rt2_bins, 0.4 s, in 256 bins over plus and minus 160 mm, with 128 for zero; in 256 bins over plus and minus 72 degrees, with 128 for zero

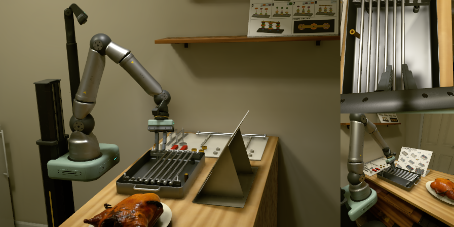R 433 -25 121, 6 -42 -91, -99 -11 -2, 20. Base. Camera 1052 -1711 690, -31 92 -23, 95 31 -4

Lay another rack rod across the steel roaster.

0 153 198 126 128 126 152 209 128 128 128
